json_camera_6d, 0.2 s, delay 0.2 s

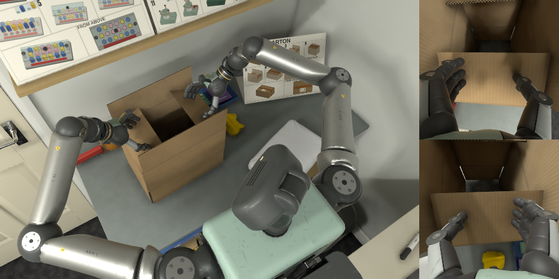R -45 -128 1220, -61 64 47, -53 -77 36, 83, tips 0 -50 145, 23 51 147, 0 51 147, -23 50 147. L -246 -18 1145, 50 5 86, 53 77 -35, 88, tips 0 54 145, 23 -52 147, 0 -52 147, -23 -53 146. Camera 1258, 1 -56 -83
{"right": {"position": [-0.045, -0.128, 1.220], "rotation": [-0.591, 0.025, -0.806, -0.527, -0.769, 0.362], "gripper": 0.083, "thumb": [0.000, -0.050, 0.145], "index": [0.023, 0.051, 0.147], "middle": [0.000, 0.051, 0.147], "ring": [-0.023, 0.050, 0.147]}, "left": {"position": [-0.246, -0.018, 1.145], "rotation": [0.686, -0.632, -0.361, 0.527, 0.773, -0.352], "gripper": 0.088, "thumb": [0.000, 0.054, 0.145], "index": [0.023, -0.052, 0.147], "middle": [0.000, -0.052, 0.147], "ring": [-0.023, -0.053, 0.146]}}

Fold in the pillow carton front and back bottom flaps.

{"right": {"position": [-0.008, -0.177, 1.218], "rotation": [-0.314, 0.088, -0.945, -0.630, -0.764, 0.138], "gripper": 0.088, "thumb": [0.000, -0.054, 0.145], "index": [0.023, 0.052, 0.147], "middle": [0.000, 0.051, 0.147], "ring": [-0.023, 0.053, 0.147]}, "left": {"position": [-0.285, -0.004, 1.100], "rotation": [0.757, -0.200, -0.623, 0.217, 0.975, -0.049], "gripper": 0.087, "thumb": [0.000, 0.053, 0.146], "index": [0.023, -0.052, 0.147], "middle": [0.000, -0.052, 0.147], "ring": [-0.023, -0.052, 0.146]}}
